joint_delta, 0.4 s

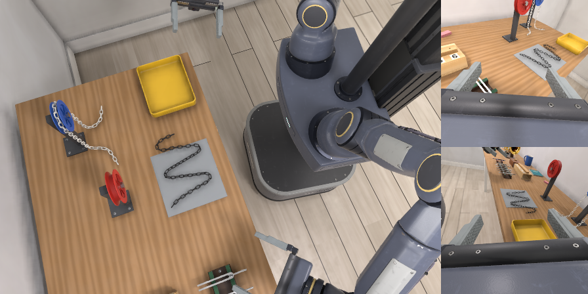R joints 32 17 12 109 56 76 34, 424 -157 961, 17 96 -22, 95 -10 30, 110. L joints 56 14 -5 99 64 80 56, 414 442 938, 76 -58 -30, -58 -81 9, 110. Torso joints 372. Camera 472 399 1658, -6 -30 -95, -98 19 0

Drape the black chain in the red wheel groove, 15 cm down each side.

R500499500500499501501500 L494487502523509481497475
